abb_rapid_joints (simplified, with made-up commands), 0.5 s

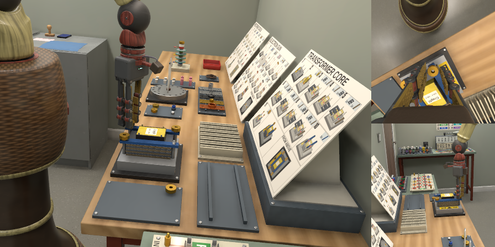R joints 42 7 42 108 -1 24 -170, 347 -286 102, -1 0 -100, 79 62 -1, 32. Torso joints 303. Base. Camera 113 -1156 498, 39 83 -41, 92 -39 9
MoveAbsJ [42.0,7.1,41.6,107.8,-0.7,23.8,-169.5], v10, fine, tool0;
g_MoveTo 32.4;
Set_torso [302.6];
Set_base [0.0,0.0,0.0];

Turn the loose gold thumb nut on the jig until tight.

MoveAbsJ [41.9,7.2,41.6,107.7,-0.7,24.0,-169.5], v10, fine, tool0;
g_MoveTo 14.5;
Set_base [0.0,0.1,0.0];
